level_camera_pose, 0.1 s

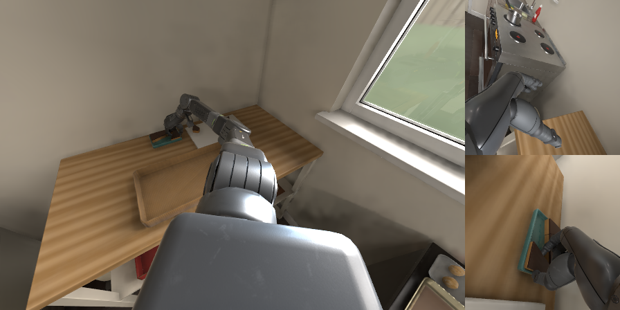R -299 529 680, -10 95 29, -95 0 -31, 19, tips 14 24 124, 15 70 125, 7 45 63, -10 43 56, -22 42 51. L -438 257 -55, -34 36 87, 91 -12 41, 96, tips 15 12 123, 21 -106 124, 4 -106 125, -13 -107 122, -28 -104 102. Base. Head -82 45. Camera 558, 2 71 70, 100 -3 0
R425632420490595529405500469019t500500500i500500500m500500500r500500500l500500500 L390564236466536587591488541096t500500500i500500500m500500500r500500500l500500500 B500500500 E500500

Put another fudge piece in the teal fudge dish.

R425632420490595529405500469023t500496500i500504500
